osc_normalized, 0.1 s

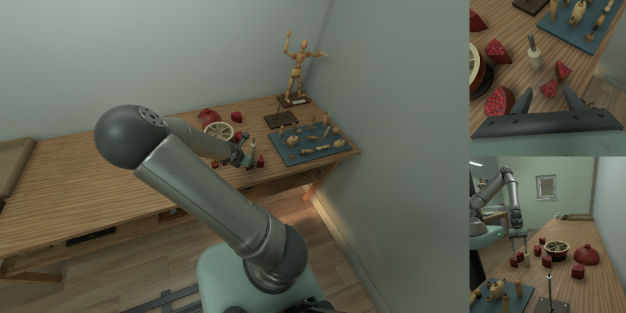R 444 -88 77, 29 -52 -80, -81 -58 8, 62. Camera 3 126 736, 57 -20 -79, -33 -94 0

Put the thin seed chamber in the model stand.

[0.007, 0.001, 0.001, -0.037, -0.038, -0.085, -0.13]
